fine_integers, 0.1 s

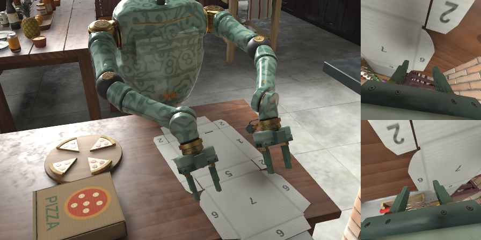R 761 -137 55, 57 8 -82, 0 99 10, 57. L 765 113 55, 57 -6 -82, 1 100 -7, 57. Base. Camera 1359 -466 718, -78 33 -53, 41 91 -3
76147,-13669,5532,453,25375,1262,5747,76483,11323,5464,-198,25334,-892,5706,0,0,0

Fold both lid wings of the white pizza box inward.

76304,-13817,3801,442,25337,1242,5747,76417,11423,3836,-202,25335,-894,5706,0,-6,0
